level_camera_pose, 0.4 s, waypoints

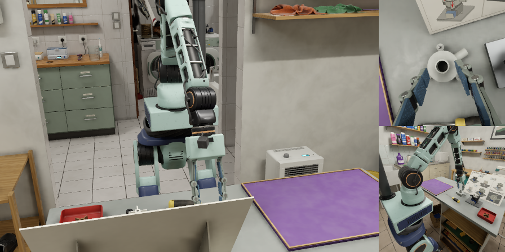R 45 535 878, 7 93 -36, -98 0 -20, 53. Base. Camera 636, -1 34 94, 100 2 0
R511634470507593464402500480053 B500500500

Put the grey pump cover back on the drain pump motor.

R512644468508593464402500479048
